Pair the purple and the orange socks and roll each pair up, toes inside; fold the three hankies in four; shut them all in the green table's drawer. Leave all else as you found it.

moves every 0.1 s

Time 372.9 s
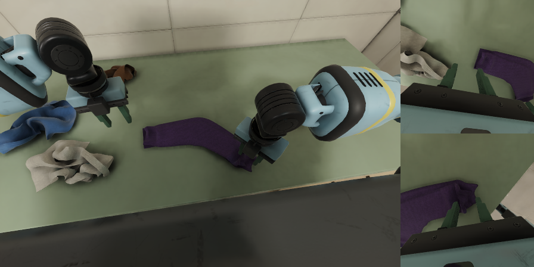C558 R528612300500600500574500433039e604550297 L434595319500600500597500525045e374545272 E492558

R501508501502500502495
R501510501502500502500
R500509501502499502497
R500509501502499502500
R501509501502500502500
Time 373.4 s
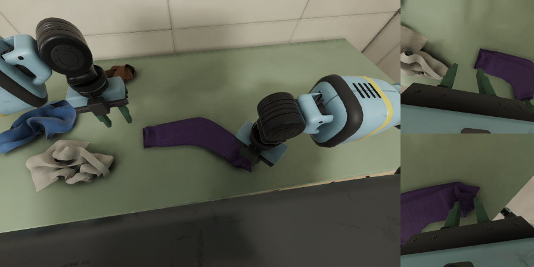C558 R528617300496600503575505434031e606552295 L434595319500600500597500525045e374545272 E492558

R501506501
hold
R500500501500500501500
hold
R500500500
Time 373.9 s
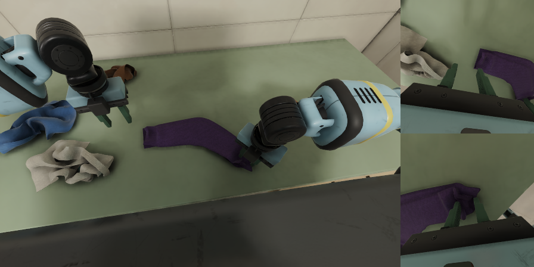C558 R528619301495600505575507434031e607553294 L434595319500600500597500525045e374545272 E492558

hold
R500501500
R500502500
R500502500
R500502500
R500503500
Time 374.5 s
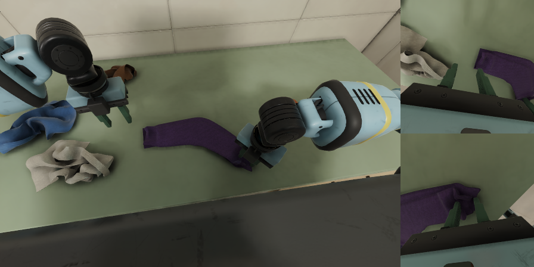C558 R528619300494600505575507434031e607554294 L434595319500600500597500525045e374545272 E492558

hold
R500502500
R500502500500500500494
R499502501
R499502501500500499493
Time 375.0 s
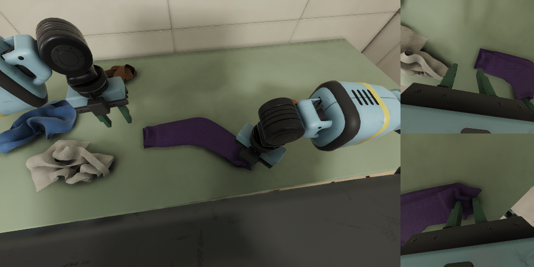C558 R528620301494600505575508434019e607554294 L434595319500600500597500525045e374545272 E492558

R499502501
R499502501500500500494
R498502502
R498503502499500499495
R498502502
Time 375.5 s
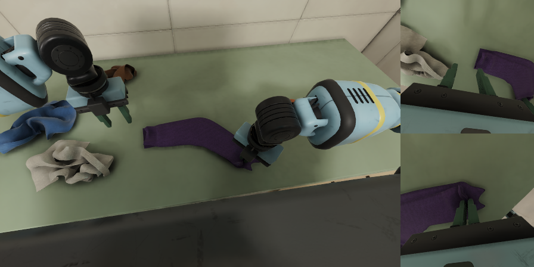C558 R527619302495600505575507434006e606554295 L434595319500600500597500525045e374545272 E492558

R498502502500500500495
R498502502
hold
R499502501
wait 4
R500500500500500500510
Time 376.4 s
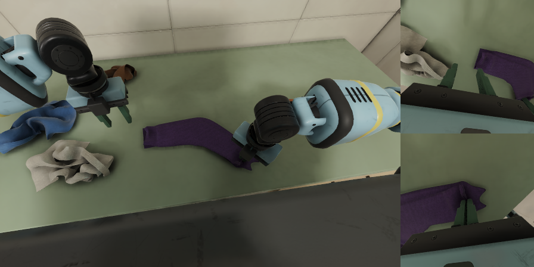C558 R526619302494600505575508434003e605554296 L434595319500600500597500525045e374545272 E492558

R500501500500500500507
R500502501
hold
R500501501499500500510
R500500501
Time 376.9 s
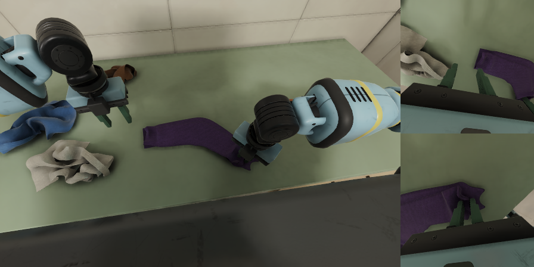C558 R526619302494600504575507434020e605554296 L434595319500600500597500525045e374545272 E492558

R500497500501500500517
R501493499502500502500
R501491499503501503512
R502491499503501503500 L500500500
R501494499502500502500
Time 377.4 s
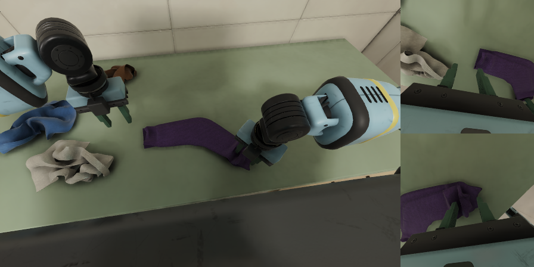C558 R527616302491599509574513434044e608553294 L434595319500600500597500525045e374545272 E492558

R501499500
R500505500
R500510500
R500509500
R500505499
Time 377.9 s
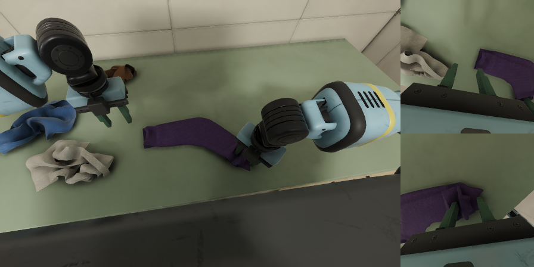C558 R527619302490599509574513434044e608554293 L434595319500600500597500525045e374545272 E492558

hold
R500500500
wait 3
R500501500
R500502500
R500503500
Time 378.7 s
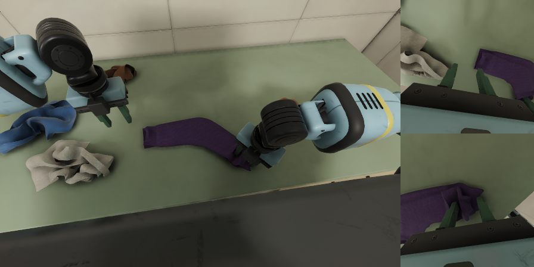C558 R527619302490599509574513434044e608555293 L434595319500600500597500525045e374545272 E492558

R500503500
R500503500
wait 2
R500503500500500501494
R499503501
R499502501
hold
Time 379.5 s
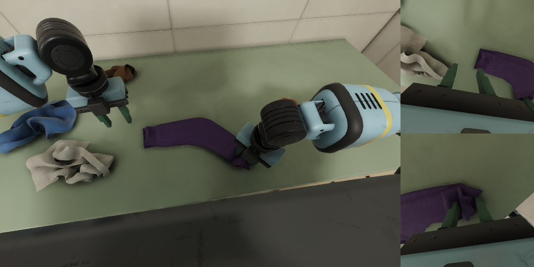C558 R527619302490599508574513434038e608555293 L434595319500600500597500525045e374546272 E492558

R499502501501500500493
hold
R498502502500500500494
R497502503
R497502503500501500493
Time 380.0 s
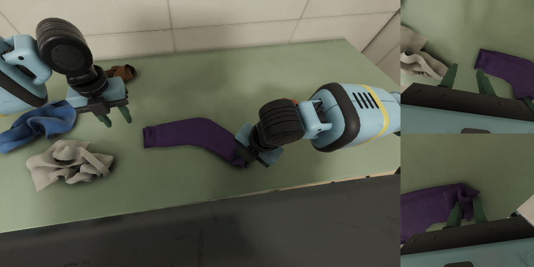C558 R526620303490599509574513434025e607555294 L434595319500600500597500525045e374545272 E492558

R497502503
R497501503500500500494
R497501503
R497502503500500501495
R497502502
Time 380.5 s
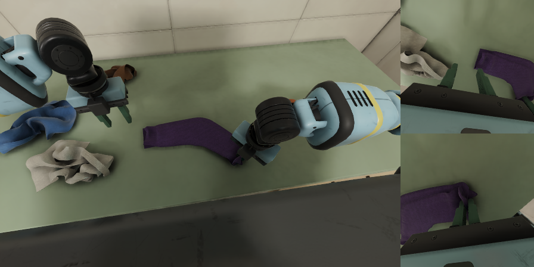C558 R524620304490599509574513434007e606556295 L434595319500600500597500525045e374545272 E492558

R498501502500500500500
R498502502
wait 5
R500503501
hold
R500502500
hold
hold
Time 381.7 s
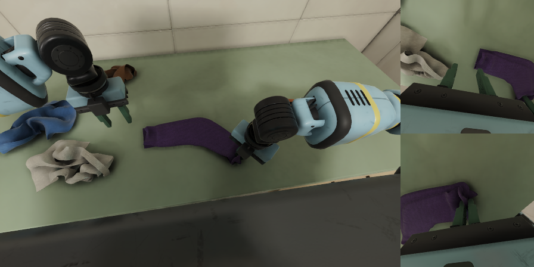C558 R524620305490599509574513434007e605556295 L434595319500600500597500525045e374545272 E492558

hold
R500503500
hold
hold
hold
R500502500
hold
hold
R500503500
hold
hold
hold
R500502500
hold
hold
R500503500
hold
hold
hold
R500502500
hold
hold
R500503500
hold
hold
hold
R500502500
hold
hold
hold
R500503500
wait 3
R500502500
hold
hold
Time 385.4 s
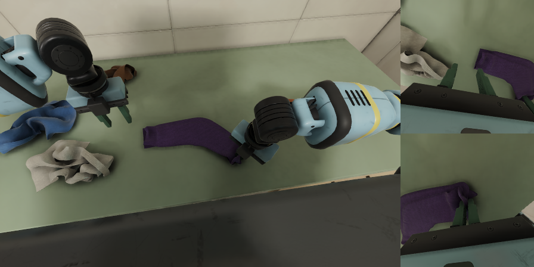C558 R524620305490599509574514434007e605556295 L434595319500600500597500525045e374545272 E492558

R500503500
hold
hold
hold
R500502500
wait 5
R500502500500500499500
R500498501497500496500
R499493501493500492500
R498488502492500490500
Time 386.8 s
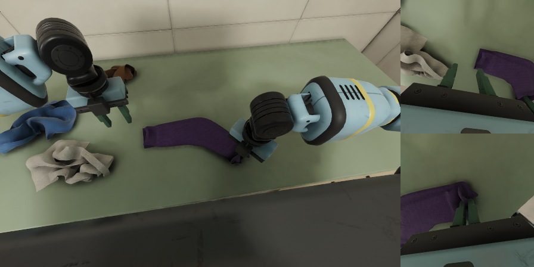C558 R524619305495600504574506433007e602555298 L434595319500600500597500525045e374545272 E492558

R496484503492500490500
R495485504491500490500
R495489504491500490500
R494491505491500490500
R492491506491500490500
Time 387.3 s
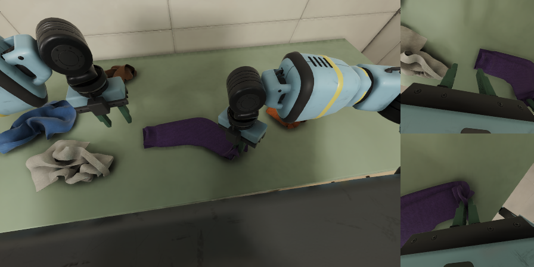C558 R521612307514598488573482434006e589551305 L434595319500600500597500525045e374545272 E492558

R492493507491500490500
R491495507492500490500e470494511
R491498507492500490495e470490510
R491500508492500491500e470488509
R491501508492500491500e471489507
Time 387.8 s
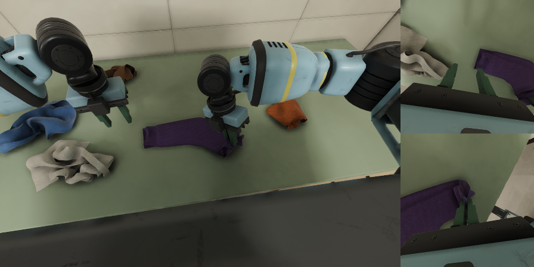C558 R516610311531591473568459439004e574547311 L434595319500600500597500525045e374545272 E492558

R491503508492500491500e469489506
R490503508493500491500e466490505
R491505508492500492500e466493503
R491506508492500492500e466496501
R491509508493500492500e465498499
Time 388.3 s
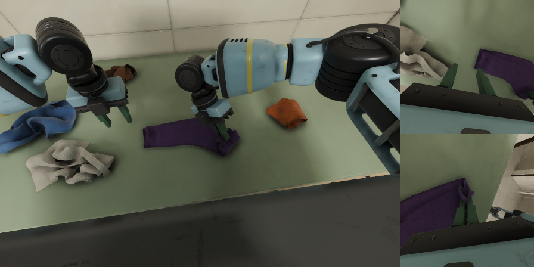C558 R511612315544580460560440446004e556543313 L434594319500600500597500525045e374545272 E492558

R491513508493500492500e464503497
R492513508494500492500e465506495
R495509504
R498503501
hold
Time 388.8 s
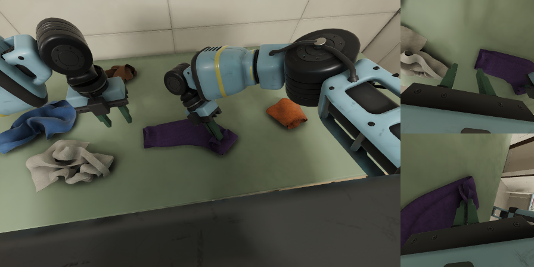C558 R508617318552572454553431452004e542545312 L434595319500600500597500525045e374545272 E492558

R501500500499500500500
hold
hold
hold
R501500499500500500510
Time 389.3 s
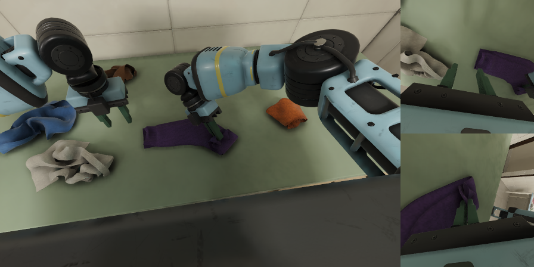C558 R508617318552572454554431452004e542545312 L434595319500600500597500525045e374545272 E492558

R502499498500500500512
R502498498
R500497500
R496493503
R492488506
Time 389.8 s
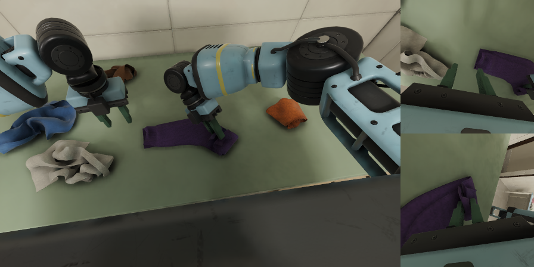C558 R508615318552572454554430452016e543544312 L434595319500600500597500525045e374545272 E492558

R491485508e488487498
R491483508501500500504e488483498
R495486505505500504500e503480501
R500490500508500509506e521479504
R505492498510500512500e534477504
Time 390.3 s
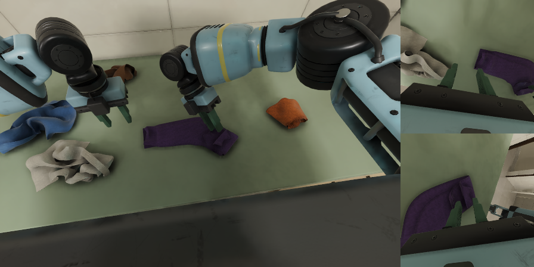C558 R505608321547578459558437448026e543535312 L434594319501600500597500525045e374545272 E492558

R506493495511500513504
R507493493511500512500
R509492492510500512505
R509494492510500512500
R509495493510500512505
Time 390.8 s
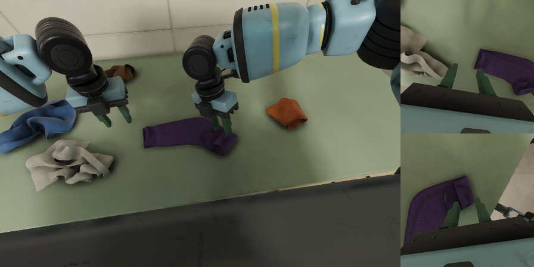C558 R509604317528593476569463438035e564525312 L434594319501600500597500525045e374545272 E492558

R508497493510500512500
R507499494510500512500
R506500495510500511500e529493492
R505500496510500511500e528493491
R504500497510499511500
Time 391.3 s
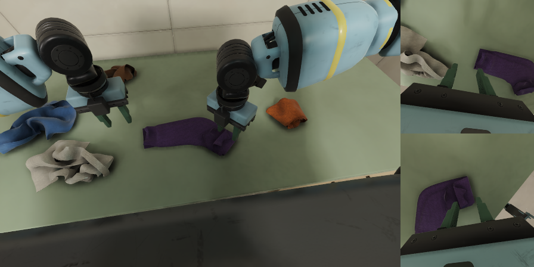C558 R513603314505600496574494433040e580521308 L434595319500600500597500525045e374545272 E492558

R504502496509500511503
R504501497510500511500
R504501497510500511500
R503501497510500511500
R503503497509500511500
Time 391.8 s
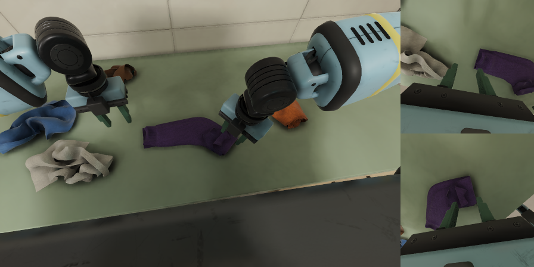C558 R514603312486598513573519435043e594523302 L434594319500600500597500525045e374545272 E492558

R503503497509500511500
R503504498510500512500
R502505498510499512503
R502505498509499510500
R501502499506500506500e510506493
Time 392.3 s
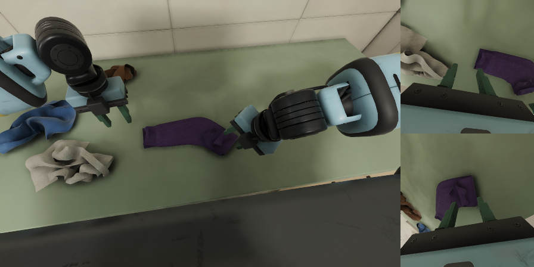C558 R516605311466589530567546441046e607531296 L434594319500600500597500525045e374545272 E492558

hold
hold
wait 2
R500500500
hold
hold
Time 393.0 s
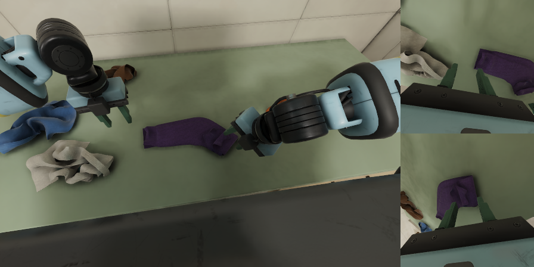C558 R516606311465588531566547441046e608531295 L434595319500600500597500525045e374546272 E492558

R500511500497500498494
R501521499495500495500
R500523499496500496500
R498518501
R498513502
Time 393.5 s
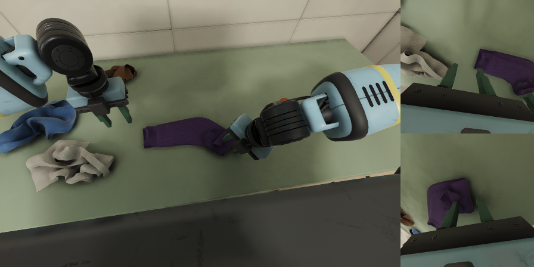C558 R516615311470591527568541439040e604535298 L434595319500600500597500525045e374545272 E492558

R498510502
R498506502
hold
hold
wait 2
R500501500
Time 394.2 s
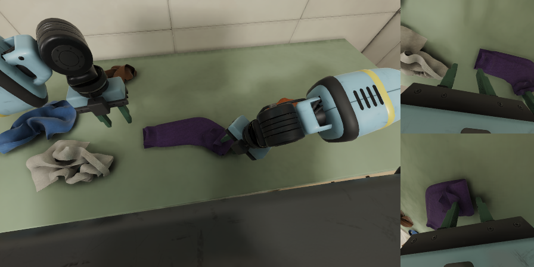C558 R515617312469591527568541439040e603537299 L434595319500600500597500525045e374546272 E492558

hold
hold
R500501500500500500493
R499501500
hold
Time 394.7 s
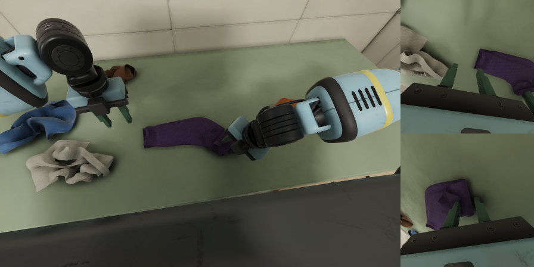C558 R515617312469591527568541439033e603537299 L434595319500600500597500525045e374546272 E492558

hold
R500501501500500500494
R500502501
R499502501500500500493
R499502501
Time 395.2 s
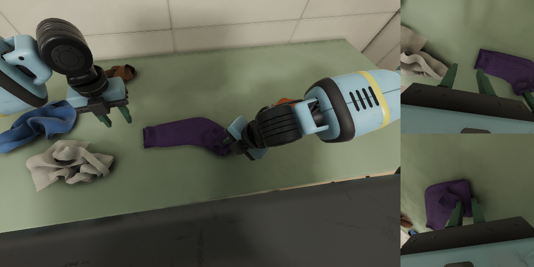C558 R514618312469591527568541439020e602538299 L434595319500600500597500525045e374546272 E492558

R499502501500500500493
R499502501
R499502501500500500495
R499503501
R499502501500500500495
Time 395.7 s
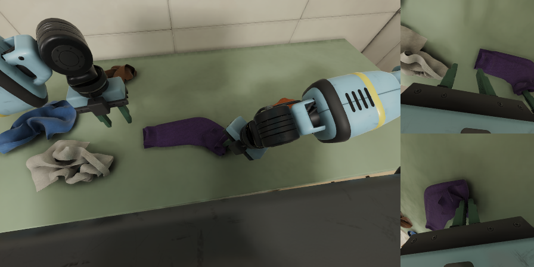C558 R514619313469591527568541439004e602538300 L434595319500600500597500525045e374546272 E492558

hold
hold
hold
hold
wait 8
R500498500500500500510
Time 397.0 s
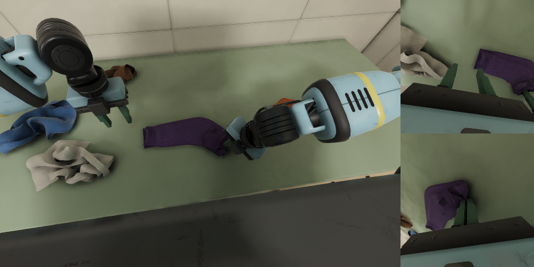C558 R514619313469591527568541439003e602538300 L434595319500600500597500525045e374546272 E492558

R500496500500500500513
R500496500
R500496500500500499510
R499496500499500499500
R498497500498500498510
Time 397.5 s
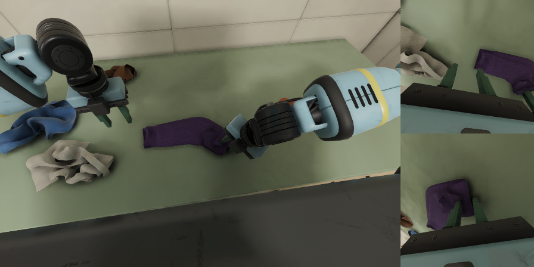C558 R514617313470592527568540439026e601537300 L434595319500600500597500525045e374546272 E492558

R498498501498500498500
R498498501498500497510
R499499501498500497500
R499500500498500498500
R499502500
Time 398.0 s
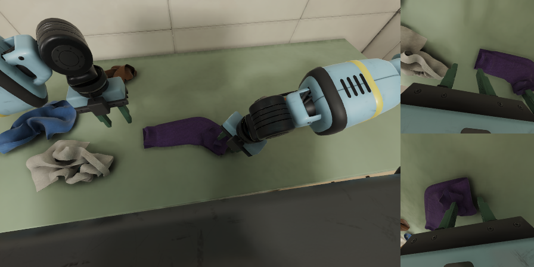C558 R513616313474594523570535438046e598535302 L434595319500600500597500525045e374546272 E492558

R500503500
R500503500
hold
hold
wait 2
R500501500
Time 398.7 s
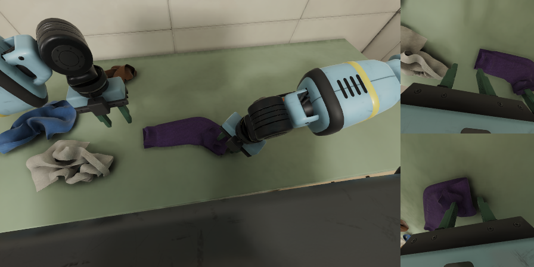C558 R513617313474594523570534438046e598536302 L434595319500600500597500525045e374546272 E492558

hold
R500501500
R500501501500500499493
R499501501
hold
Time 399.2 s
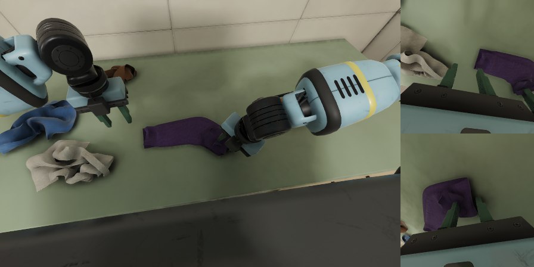C558 R513618313475594523570534438039e597536302 L434595319500600500597500525045e374546272 E492558

hold
R500501500500500500494
hold
R499502501500500500493
R498502501
